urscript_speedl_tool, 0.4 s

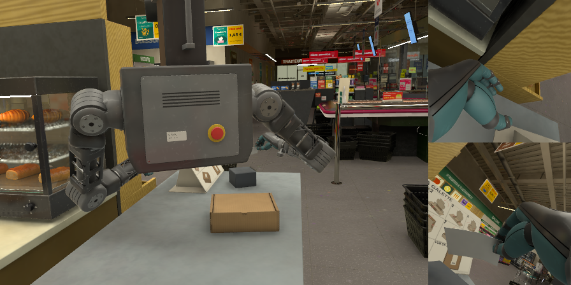R 208 333 1742, -56 53 64, -34 -85 40, 0, tips 15 41 124, 20 53 125, 4 51 125, -12 47 122. L -275 356 1551, 17 38 91, 88 -47 3, 52, tips 15 -13 125, 21 -80 126, 3 -81 125, -13 -81 121. Base. Camera 1344, -1 17 99, 100 4 0

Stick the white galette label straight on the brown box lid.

speedl(in_tool([0.019, 0.004, -0.001, 0.00, -0.61, 0.38]), a=5) # right
rq_move(255) # right
set_thumb([0.000, 0.000, 0.000]) # right
set_index([0.000, 0.000, 0.000]) # right
set_middle([0.000, 0.000, 0.000]) # right
set_ring([0.000, 0.000, 0.000]) # right
speedl(in_tool([0.000, 0.000, 0.000, 0.00, 0.00, 0.00]), a=5) # left
rq_move(117) # left
set_thumb([0.000, 0.000, 0.000]) # left
set_index([0.000, 0.000, 0.000]) # left
set_middle([0.000, 0.000, 0.000]) # left
set_ring([0.000, 0.000, 0.000]) # left
set_base([0.000, 0.000, 0.000])
